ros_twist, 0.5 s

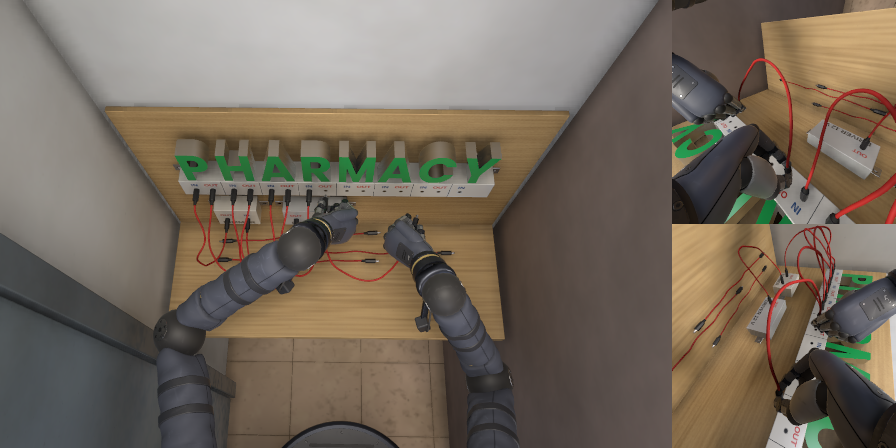R 604 -130 279, 74 -36 -57, 37 92 -9, 1, tips 13 35 124, 17 58 125, 7 45 63, -10 43 56, -22 42 51. L 635 47 298, 82 24 -53, 4 88 47, 0, tips 9 -36 124, 17 -56 126, 7 -45 63, -10 -43 56, -22 -42 51. Base. Camera 190 21 1287, 39 1 -92, 2 -100 0

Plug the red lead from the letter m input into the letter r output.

right_twist: {linear: {x: 0.000, y: 0.000, z: 0.000}, angular: {x: 0.00, y: 0.00, z: 0.00}}
right_gripper: {position: 0.000}
right_thumb: {thumb_x: 0.003, thumb_y: 0.000, thumb_z: 0.000}
right_index: {index_x: 0.000, index_y: 0.000, index_z: 0.000}
right_middle: {middle_x: 0.000, middle_y: 0.000, middle_z: 0.000}
right_ring: {ring_x: 0.000, ring_y: 0.000, ring_z: 0.000}
right_little: {little_x: 0.000, little_y: 0.000, little_z: 0.000}
left_twist: {linear: {x: -0.001, y: 0.000, z: 0.000}, angular: {x: 0.00, y: 0.00, z: 0.00}}
left_gripper: {position: 0.001}
left_thumb: {thumb_x: 0.000, thumb_y: 0.000, thumb_z: 0.000}
left_index: {index_x: 0.001, index_y: 0.002, index_z: 0.001}
left_middle: {middle_x: 0.000, middle_y: 0.000, middle_z: 0.000}
left_ring: {ring_x: 0.000, ring_y: 0.000, ring_z: 0.000}
left_little: {little_x: 0.000, little_y: 0.000, little_z: 0.000}
cmd_vel: {linear: {x: 0.000, y: 0.000}, angular: {z: 0.000}}
